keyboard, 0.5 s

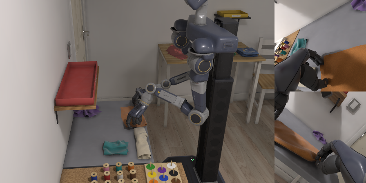R -3 921 1658, -49 87 -11, -84 -50 -20, 0, tips 16 42 123, 24 55 125, 6 53 124, -10 43 56, -22 42 51. L -12 927 1429, 0 100 0, 80 0 59, 48, tips 15 -13 124, 23 -76 125, 6 -77 126, -10 -40 66, -22 -40 59. Base. Camera 942, 0 44 90, 100 0 0

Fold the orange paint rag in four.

L> d5 e6 z16 thumb 0 6 0 index 0 -7 0 middle 0 -7 0
